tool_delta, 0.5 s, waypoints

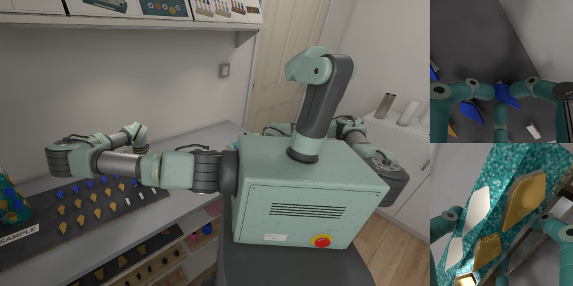R 208 602 905, -40 75 52, 46 66 -60, 81, tips 0 -60 147, 36 23 147, -35 23 146. L -289 641 681, 0 100 0, 84 0 54, 20, tips 0 20 133, 14 -10 132, -14 -10 131. Base. Camera 659, 3 54 84, 100 -5 0

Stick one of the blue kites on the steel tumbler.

R501500499499500500506t500497500i503502500m497502500 L492531450500500517485t500495498i496504497m502503499 B500500500
